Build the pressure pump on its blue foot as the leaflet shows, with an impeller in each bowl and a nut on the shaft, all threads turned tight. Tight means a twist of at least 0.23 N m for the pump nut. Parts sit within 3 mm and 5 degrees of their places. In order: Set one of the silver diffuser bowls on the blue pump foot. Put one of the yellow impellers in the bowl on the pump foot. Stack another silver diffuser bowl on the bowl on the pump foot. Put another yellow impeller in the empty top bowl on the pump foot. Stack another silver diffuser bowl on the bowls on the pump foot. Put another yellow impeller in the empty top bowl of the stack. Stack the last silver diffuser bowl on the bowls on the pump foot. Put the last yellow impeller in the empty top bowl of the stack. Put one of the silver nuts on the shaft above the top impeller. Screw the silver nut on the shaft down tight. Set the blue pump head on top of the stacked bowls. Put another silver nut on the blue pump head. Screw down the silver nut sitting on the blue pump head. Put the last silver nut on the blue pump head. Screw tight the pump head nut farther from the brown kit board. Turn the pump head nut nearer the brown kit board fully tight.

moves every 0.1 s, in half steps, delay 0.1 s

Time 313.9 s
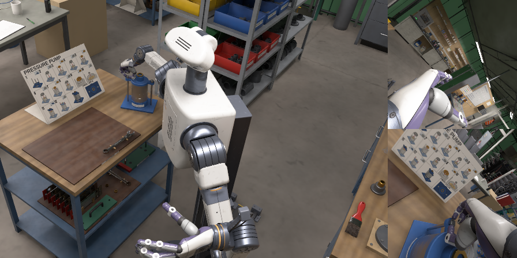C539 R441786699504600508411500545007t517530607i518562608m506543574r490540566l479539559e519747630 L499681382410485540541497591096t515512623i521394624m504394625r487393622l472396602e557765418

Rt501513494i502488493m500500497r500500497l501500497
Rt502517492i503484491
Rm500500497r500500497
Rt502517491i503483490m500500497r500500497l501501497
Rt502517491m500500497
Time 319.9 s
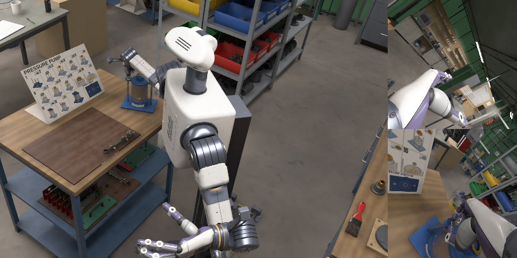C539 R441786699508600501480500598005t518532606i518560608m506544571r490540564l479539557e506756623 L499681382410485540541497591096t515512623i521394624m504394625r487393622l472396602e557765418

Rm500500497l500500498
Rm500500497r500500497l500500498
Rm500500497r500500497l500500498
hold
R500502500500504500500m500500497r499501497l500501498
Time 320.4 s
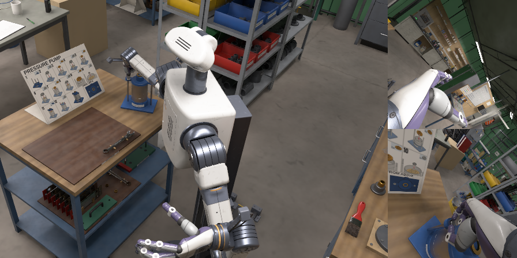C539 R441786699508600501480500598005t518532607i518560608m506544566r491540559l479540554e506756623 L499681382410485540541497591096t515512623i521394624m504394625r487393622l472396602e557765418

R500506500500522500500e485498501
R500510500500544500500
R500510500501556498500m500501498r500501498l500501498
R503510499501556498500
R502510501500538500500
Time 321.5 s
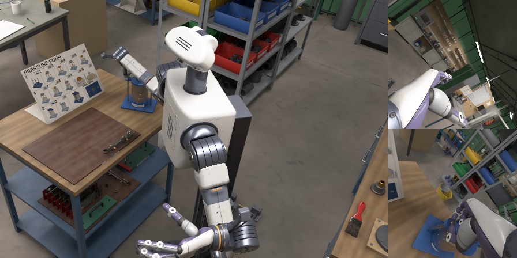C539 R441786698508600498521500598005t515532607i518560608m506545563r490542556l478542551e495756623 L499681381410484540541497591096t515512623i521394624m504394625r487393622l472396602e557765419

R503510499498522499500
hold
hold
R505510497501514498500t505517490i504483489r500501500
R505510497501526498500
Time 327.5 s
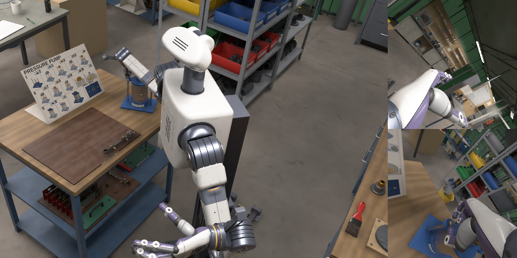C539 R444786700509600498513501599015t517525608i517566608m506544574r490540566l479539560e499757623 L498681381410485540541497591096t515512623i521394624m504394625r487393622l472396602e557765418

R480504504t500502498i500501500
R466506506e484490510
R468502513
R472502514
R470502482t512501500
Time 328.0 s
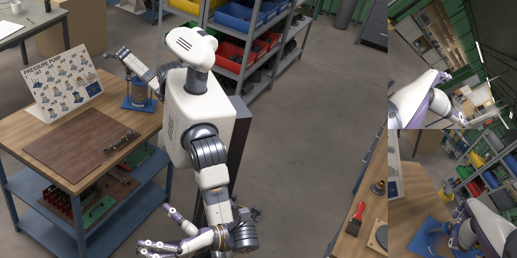C539 R442786701509600498514501599014t507526607i517567608m506544574r490540566l479539560e497755625 L499681381410484540541497591096t515512623i521394624m504394625r487393622l472396602e557765418

R468504449t514502499
R478504459t515501499
R506502489t502500500
R527500501t497500501i500498500
R536500499
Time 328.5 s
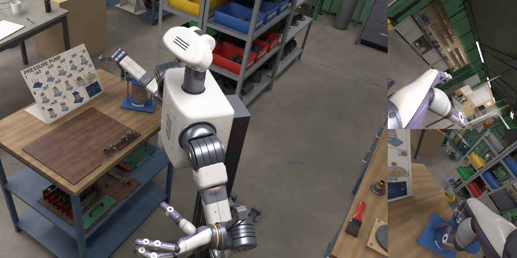C539 R438786695508600499513500599013t521528606i518567608m506544574r490540566l479539560e497757622 L498681382410485540541497591096t515512623i521394624m504394625r487393622l472396602e557765418

R539500490
R541500484t499500500
R542500499i498498500
R540502520
R530502523i497496500
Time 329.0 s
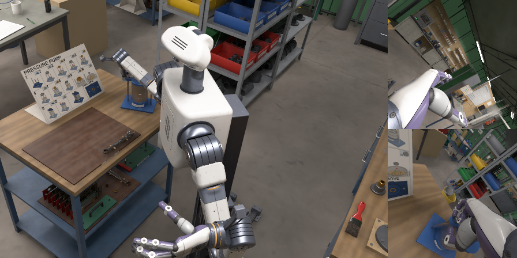C539 R439786695507600499511500599013t517528607i520566607m506544574r490540566l479539560e499758621 L497681382410485540541497591096t515512623i521394624m504394625r487393622l472396602e557765418

R520500515
R520500509i496503501
Ri496505502
R523498501i496507503
Ri496508503
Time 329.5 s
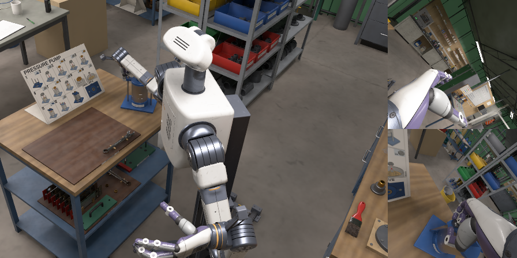C539 R440787698509600499513500599011t517527607i518563607m506544574r490540566l479539560e497757623 L497681382410485540541497591096t515512623i521394624m504394625r487393622l472396602e557765418

hold
Ri500500499
hold
R492502499i500498499
R494502498
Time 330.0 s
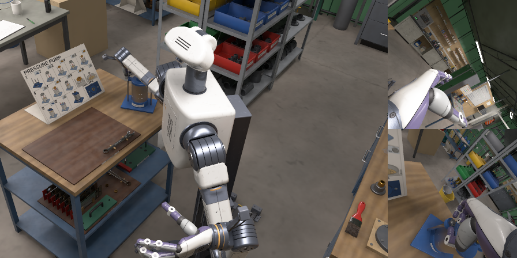C539 R441787698508600499514500599013t517528606i517568608m506544574r490540566l479539560e498757623 L498681382410485540541497591096t515512623i521394624m504394625r487393622l472396602e557765418

R496502499i500499500
Rt500499500
hold
hold
Rt501499500
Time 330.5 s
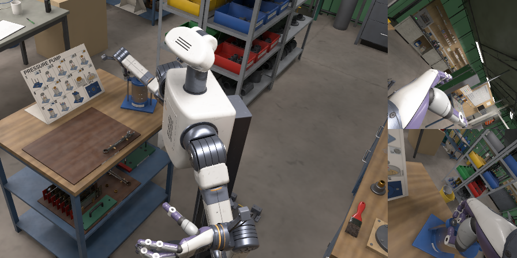C539 R440787698508600499514500599013t517527606i517567608m506544574r490540566l479539560e497757623 L499681382410485540541497591096t515512623i521394624m504394625r487393622l472396602e557765418

R502498501500492500500
R504494501501472498500e532494506
R506492502501450498500
R504496501501432498500
R502500501500422500500
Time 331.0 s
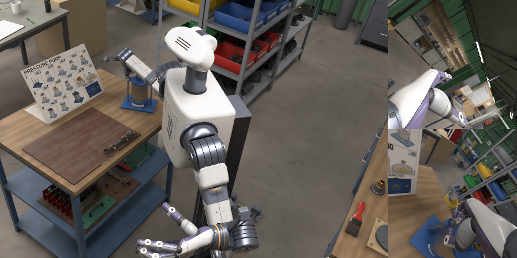C539 R441786698509600501489500599014t518527606i517567608m506544574r490540566l479539560e502756624 L499681382410485540541497591096t515512623i521394624m504394625r487393622l472396602e557765419

R500500500499418502500
R499500502499416502500
R497498501500416500500
R497498501500420500500
R497498501499430502500
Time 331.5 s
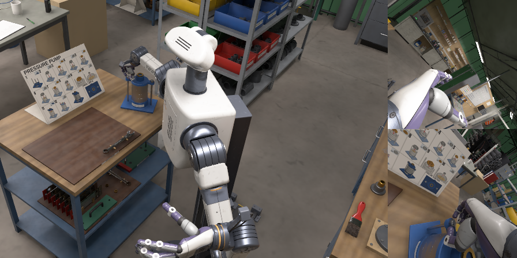C539 R441786699507599507426501567014t518527606i517567608m506544574r490540566l479539560e516751626 L499681382410485540541497591096t515512623i521394624m504394625r487393622l472396602e557765419

R499500502499450502500
R500500500499472502500
hold
R500500500
hold
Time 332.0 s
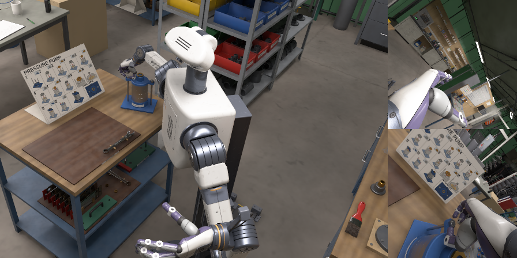C539 R441786699504600508409500541014t518527606i517567608m506544574r490540566l479539560e519746630 L499681382410485540541497591096t515512623i521394624m504394625r487393622l472396602e557765419

Rt499500500
R500500500
R502500501
R504498499
R509498499
hold
Rt500499501
hold
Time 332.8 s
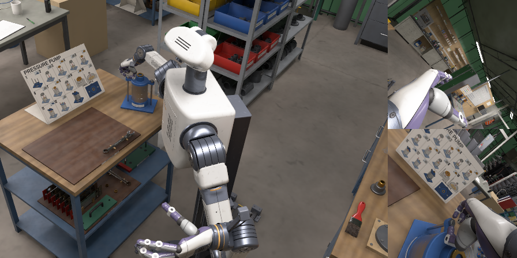C539 R441785699504600508409500541011t518529606i517567608m506544574r490540566l479539560e520746630 L498681382410485540541497591096t515512623i521394624m504394625r487393622l472396602e557765419

Rt499497501
hold
Rt499498501i500499500
R504502501t499503500i500495500
R501502503i501495500
R501504503t500503500i501495500
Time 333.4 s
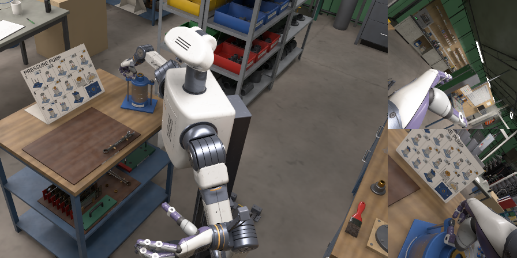C539 R441785699504600508409500541010t518530607i517566608m506544574r490540566l479539560e520746630 L498681382410485540541497591096t515512623i521394624m504394625r487393622l472396602e557765419

Rt500502500i500499500
R500502500
Rt500498499i500499499
Rt500504497i501492496m500500499r500500498l500500498
Rt501511494i503486493m500500497r500500497
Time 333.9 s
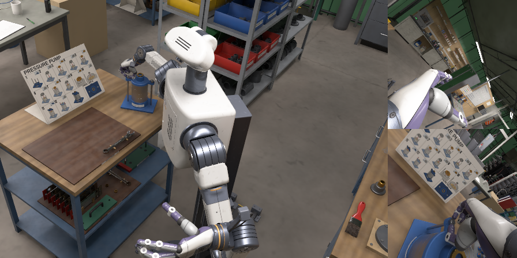C539 R441786699504600508409500541006t518532606i518563608m506544574r490540566l479539560e519746630 L499681382410485540541497591096t515512623i521394624m504394625r487393622l472396602e557765419

Rt502515492i504483490l500500497
Rm500500497r500500497l501500497
Rt502515492i504482490m500500497r500500497
R500502500500506500500i504482490m500500497r500500497l501501498
R500506500500526500500m500500497r500500497l500500498
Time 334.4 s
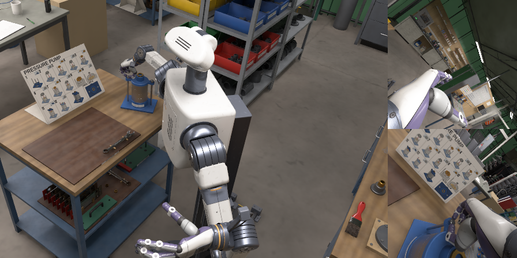C539 R441786699504600508409500541004t518534605i518561608m506544569r491540562l479540556e519746630 L499681382410485540541497591096t515512623i521394624m504394625r487393622l472396602e557765419

R503510499500546500500t502516492m500500497r500500497l500500498
R502510501500558500500
R502510501498556499500i504482489m500500497r500501498l500501498
R502510501500538500500
hold
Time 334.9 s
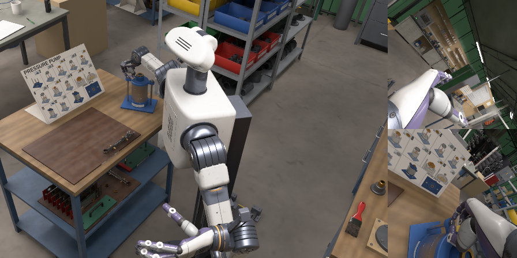C539 R441786699506600506431500573005t514533606i518562609m506544565r491540558l479540553e517750627 L499681381410484540541497591096t515512623i521394624m504394625r487393622l472396602e557765419

Rt507516491m500501498r499501498l500501498
hold
hold
R502510501498518499500r500502499
R500510500498544499500
R498510499498546499500
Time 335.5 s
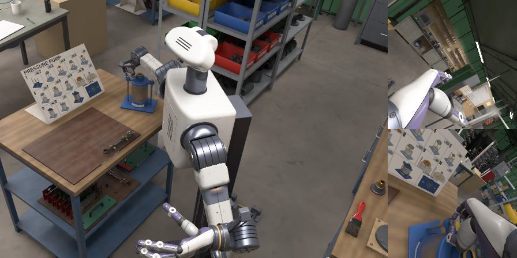C539 R442786699507600506436500577005t515533606i518561608m506545563r490541556l478542551e516751626 L499681382410484540541497591096t515512623i521394624m504394625r487393622l472396602e557765419

R494508498500526500500
hold
hold
Rt505515493i503484491
R490506499500494500500t503507497i502492496
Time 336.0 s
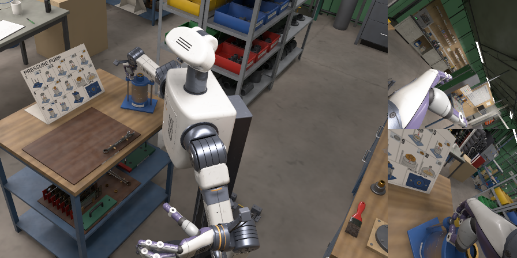C539 R442786699508600504454500589004t516533605i518561608m506545563r490543556l478542551e513754625 L499681381410484540541497591096t515512623i521394624m504394625r487393622l472396602e557765419

R486502497500488500500t500499500i499500500
R484502497500484500500t499497500i499502500
R486500497500486500500t500495500i499504500
R490498499500490500500t500495501i499505500
R496498501500492500500
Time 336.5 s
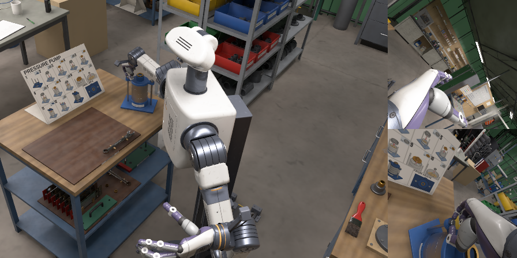C539 R441786699507600504446500584009t515530605i518563608m506545563r490543556l478542551e514753625 L499681382410484540541497591096t515512623i521394624m504394625r487393622l472396602e557765419

Rt500499500m500500502r500499501l500499501
R502500501t501500500m500499505r500499502
Rt502500500m500498507r500498506l500499504
Rm500499508r500499505l500499504
Rl501499506
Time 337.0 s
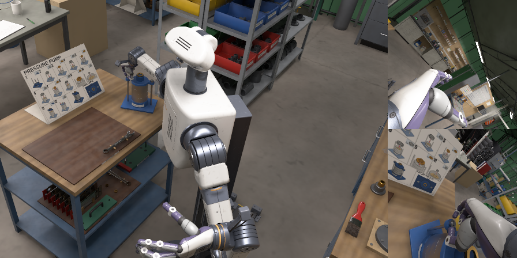C539 R441786699507600505443500582013t516527606i517566608m506544567r490541558l478541552e514752626 L499681382410484540541497591096t515512623i521394624m504394625r487393622l472396602e557765419

R500500500500512500500m500500504r500498503
R504500501500532500500r500498503l501499504
R504500501502548501500r500499503l500500502
R502500501503554499500
R498500499501542498500r500501501
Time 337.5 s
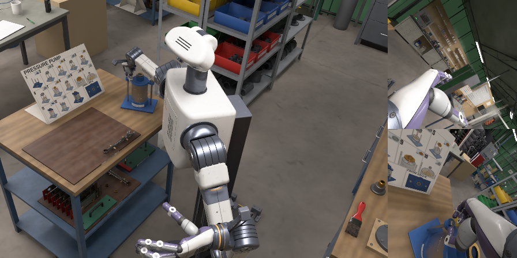C539 R441786699508600503460500592013t517527606i517566608m506543574r490539564l479539559e511754624 L499681382410484540541497591096t515512623i521394624m504394625r487393622l472396602e557765419

R498498499500522500500r500501501
hold
hold
hold
Rt501505500i501494499
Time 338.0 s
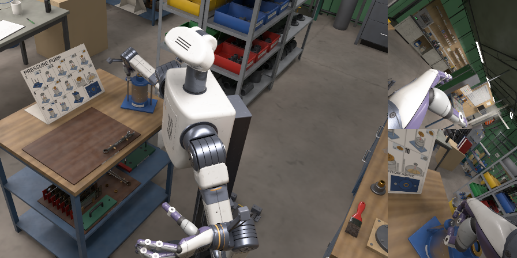C539 R441786699508600502479500598013t517527606i517566608m506543574r490540566l479539559e506756624 L499681382410485540541497591096t515512623i521394624m504394625r487393622l472396602e557765419

hold
hold
Rt500501500i501495500
Rt500497500
Rt500498500i499500500
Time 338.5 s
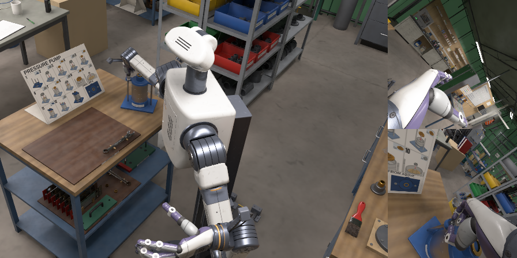C539 R441786699508600502478500598006t518531607i518560608m507543574r490540566l479539559e507756624 L499681382410485540541497591096t515512623i521394624m504394625r487393622l472396602e557765419

R500502500t501505497i501495497m500500499r500500499l500500499
Rt501513494i502489493m500500497r500500497l500500497
Rt501517492i503485491l501500497
Rt501516492m500500497r500500497
Rt501517491i503483490m500500497r500500497l501501498
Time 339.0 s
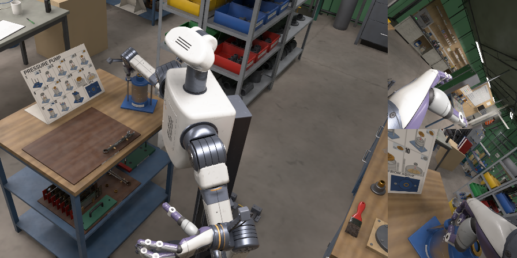C539 R441786699508600502478500598005t518532606i519559608m507543571r490540563l479539557e507756624 L499681382410485540541497591096t515512623i521394624m504394625r487393622l472396602e557765419

Rt501517491m500500497l500500498
Rm500500497r500500497l500500498
Rm500500497r500500497l500500498
R500506500500510500500
R502510501498528499500i503482489m500500497r499501498l500501498e480500502
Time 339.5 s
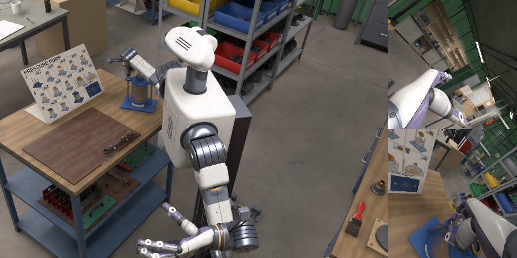C539 R441786699508600502479500598004t518532607i519559608m507543566r491540559l479540554e507756624 L499681382410484540541497591096t515512623i521394624m504394625r487393622l472396602e557765419

R502514501499542497500
R504514499499550497500
R504514499498542499500t504517490i503482489m500501499r500501499l500501499
hold
hold
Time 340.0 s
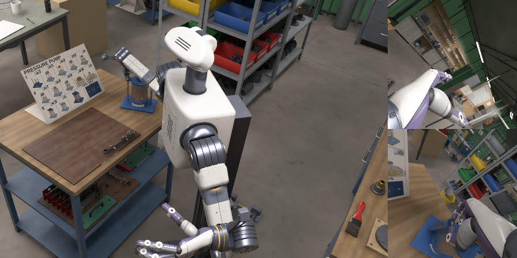C539 R441786699508600499511500599005t516532607i519560608m507544564r490541557l478541552e499756624 L498681381410485540541497591096t515512623i521394624m504394625r487393622l472396602e557765419

R504512499499502497500m500501499r500501499
hold
hold
R504512499498516499500
R504512499498526499500
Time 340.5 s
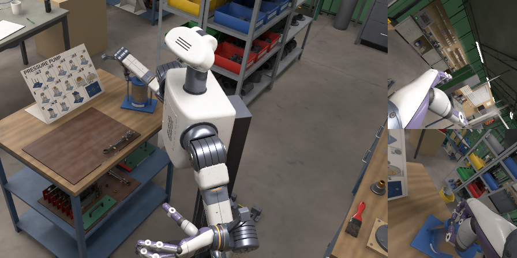C539 R441786698509600499513500599005t516532607i520560608m507545563r490542556l478542551e498756624 L499681381410484540541497591096t515512623i521394624m504394625r487393622l472396602e557765419

R504512499498522499500
hold
hold
Rt506517490r500501499
hold
R504514499499510497500
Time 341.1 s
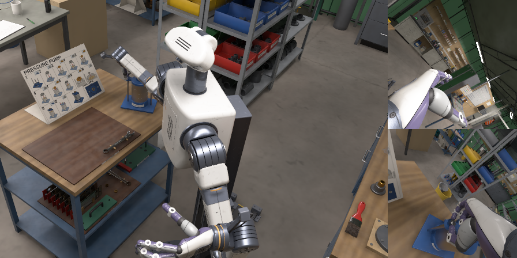C539 R441786698508600498523500597005t515532607i520560608m507545563r490542556l478542551e495756624 L499681381410484540541497591096t515512623i521394624m504394625r487393622l472396602e557765419

R504514499499524497500
R504512499498526499500
R504512499498516499500
Rt508518490
hold
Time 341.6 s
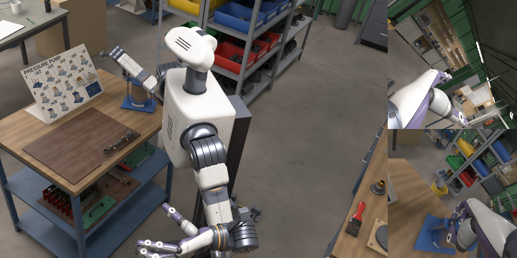C539 R441786698508600497535500594005t514532607i520560608m507545563r490543556l478542551e491755624 L498681381410485540541497591096t515512623i521394624m504394625r487393622l472396602e557765419

hold
R506514500498516499500
R507514498498528499500
R505512497499524497500
hold
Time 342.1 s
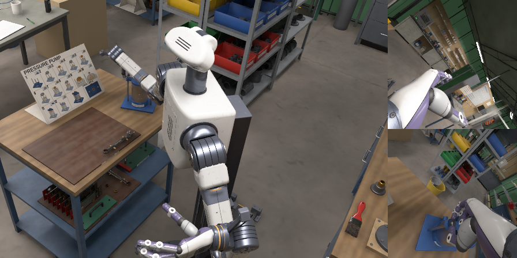C539 R441786698508600496545500589006t514532607i520560608m507545563r490543556l478542551e488754624 L499681381410485540541497591096t515512623i521394624m504394625r487393622l472396602e557765419

R507512498t509518489i502482490
hold
hold
R507512498498516499500
R507512498500528500500t508519488i504483490
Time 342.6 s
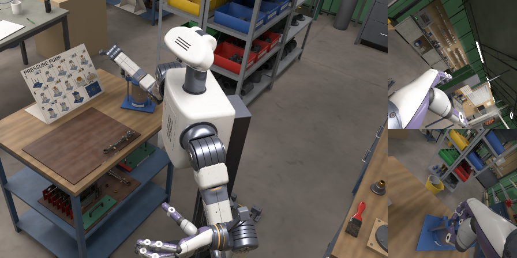C539 R440786699508600496547499588006t516531608i518560608m507545563r490543556l478542551e487754624 L498681382410485540541497591096t515512623i521394624m504394625r487393622l472396602e557765419

R508512496500524500500
Rt503517490
R505508491t495509496i503485491
Rt495505500i503487493
Rt495505499i503486492
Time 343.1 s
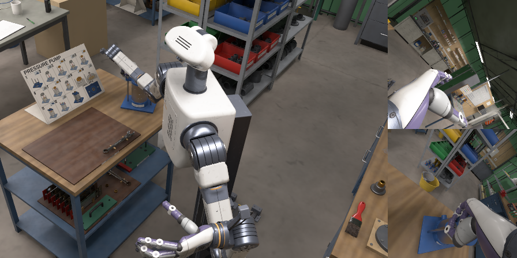C539 R441786700507600496558500582000t525545600i519555606m507545563r490543556l478542551e484753625 L499681382410485540541498591096t515512623i521394624m504394625r487393622l472396602e557765419

R504506489t495502499i502488493m500500501r500500501
R506504487t496495503i501497497m500499505r500499504l501499503
R506502487t495486505i499507500m500498508r500498508l501497505
R506500489t495483506i498511501m500500507r500498505l500498504
R506500489498498499500t494481506i498512501m500500506l500499503
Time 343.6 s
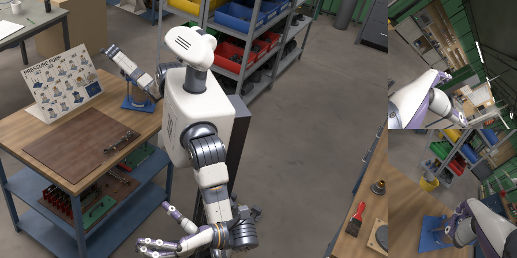C539 R441786699507600495558500582000t524542601i519558606m507543569r490541561l479540555e484753625 L498681382410485540541498591096t515512623i521394624m504394625r487393622l472396602e557765419

R507502492498494499500t493483505i498507501m500500505r500500502l500500502
R506502494500486500500t490488502i499502500
R502498501502474501500t497499500l500500502e533506502
R499500502500460500500t500503499i500499500r500500502
R499502502498450499500t502505499l500500502
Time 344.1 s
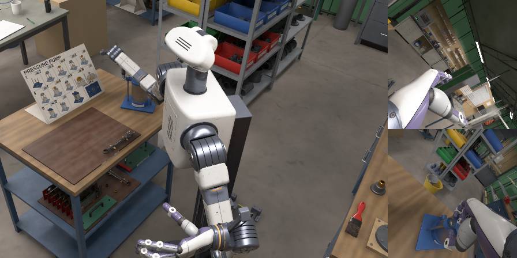C539 R442786698508600496546500589017t516524607i517567607m507543574r490541564l478539558e487754624 L499681382410484540541497591096t515512623i521394624m504394625r487393622l472396602e557765418

R500500500500456500500
R500498500500476500500r500499501
hold
hold
hold
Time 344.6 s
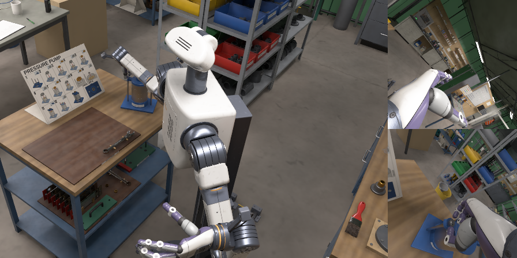C539 R442786698509600498523500597012t517528606i517567607m507543574r490540566l478539560e495755624 L499681382410484540541497591096t515512623i521394624m504394625r487393622l472396602e557765418

hold
hold
R503500499502478501500
R504502499502456501500
R504502501500444500500
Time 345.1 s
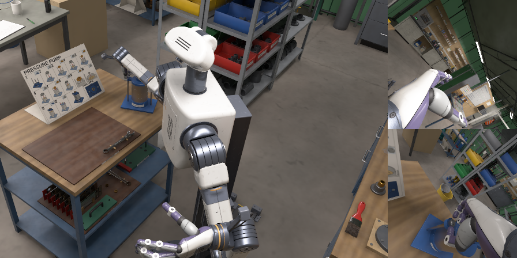C539 R442786698509600499513500599012t517528606i517567607m507543574r490540566l478539560e497756624 L499681382410485540541497591096t515512623i521394624m504394625r487393622l472396602e557765418

R501500503499446502500
R499500502499466502500
hold
hold
hold
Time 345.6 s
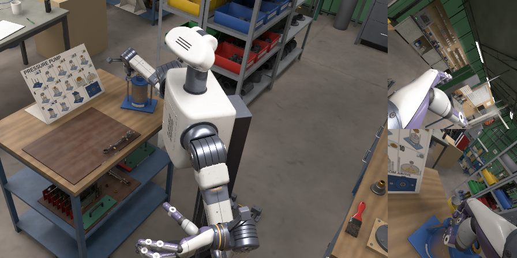C539 R442786699509600501483500599012t517528606i517567607m507543574r490540566l478539560e506756623 L499681382410485540541497591096t515512623i521394624m504394625r487393622l472396602e557765418

hold
Rt500504500i500495500
hold
R500500500i501495500
Ri501495500
Rt500497500i501495500
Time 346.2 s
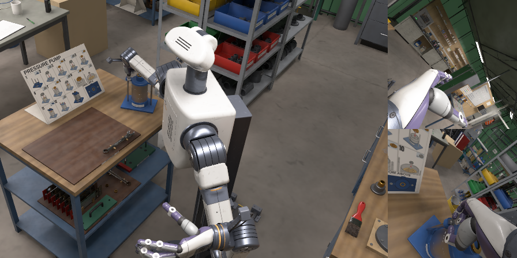C539 R442786699508600501484500599007t517531606i518562608m507543574r490540566l478539560e506756623 L499681382410485540541497591096t515512623i521394624m504394625r487393622l472396602e557765418

Rt500498500i499500500
Rt501505498i501495497m500500498r500501499l501500499
Rt501513495i502489493m500500497r500500497l501500497
Rt502517492i503485491
Rm500500497r500500497
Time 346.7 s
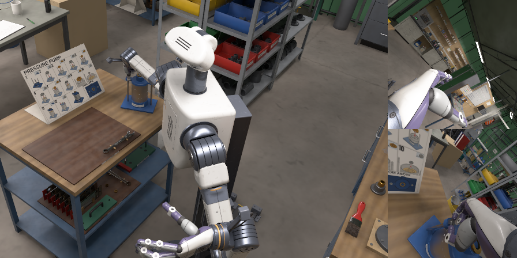C539 R442786699509600501484500599005t518531606i518560607m507543573r490540565l479539559e506756623 L499681382410485540541497591096t515512623i521394624m504394625r487393622l472396602e557765418

Rt502517491i504483490m500500497r500500497l501500498
Ri502483490m500500497l501501498
Rm500500497r500500497l500500498
Rm500500497r500500497l500500498
hold
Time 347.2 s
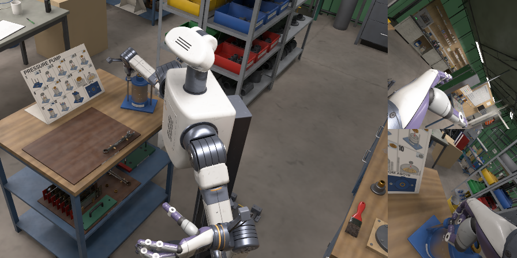C539 R442786699509600501484500599005t518532606i518560608m507543568r491540561l479540555e506756623 L499681382410485540541497591096t515512623i521394624m504394625r487393622l472396602e557765418

R498502499500502500500m500500497r499501497l500501498
R498506499500522500500
R498510499500544500500e466502499
R500510500500556500500m500501498r500501499l500501499
R500510500500554500500
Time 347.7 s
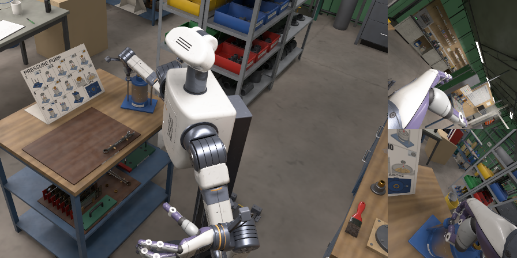C539 R442786698508600501499499600004t517533606i519560608m507543565r490541557l479540552e502756623 L499681381410484540541497591096t515512623i521394624m504394625r487393622l472396602e557765419

R501510498498536499500
Rm500501499r500502499l500501499
hold
hold
hold
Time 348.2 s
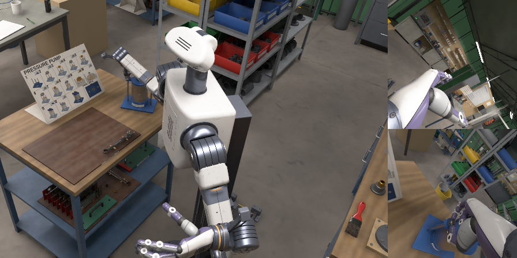C539 R442786698508600499524499597005t514533606i520560608m507545563r490543556l478542551e495756623 L499681382410484540541497591096t515512623i521394624m504394625r487393622l472396602e557765419

R503510499499514497500t507516490
R503510499499524497500
R503510499498522499500
hold
Rt510517490
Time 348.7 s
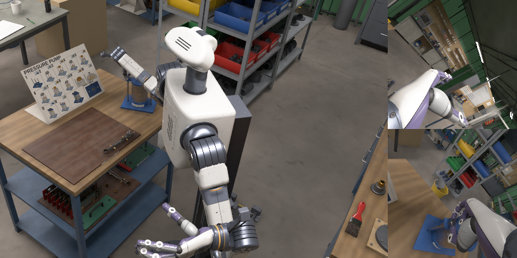C539 R441786698508600498534499594005t512533607i520560608m507545563r490543556l478542551e492756624 L499681381410485540541497591096t515512623i521394624m504394625r487393622l472396602e557765418

hold
hold
R504510499498512499500
R505510497498520499500
R503510499500516500500
hold
